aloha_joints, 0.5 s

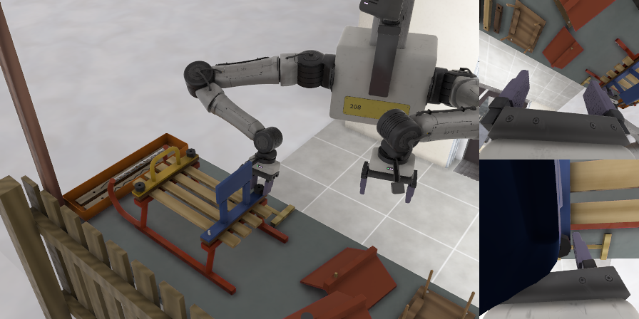R joints 81 75 -110 140 -130 73 -91, 347 -320 204, 27 -7 -96, -26 -97 0, 44. L joints 110 16 -95 70 108 -97 54, 599 63 505, 0 0 -100, 0 -100 0, 94. Torso joints 402. Base. Camera 1547 22 1298, -75 -26 -62, -31 95 -2
[1.925, 0.276, -1.654, 1.215, 1.886, -1.702, 0.946, 1.00, 1.422, 1.303, -1.916, 2.449, -2.275, 1.282, -1.585, 0.47, 0.402, 0.000, 0.000, 0.000]

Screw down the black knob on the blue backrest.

[1.925, 0.276, -1.654, 1.214, 1.886, -1.702, 0.946, 1.00, 1.458, 1.420, -1.928, 2.372, -2.031, 0.997, -2.807, 0.47, 0.402, 0.000, 0.000, 0.000]
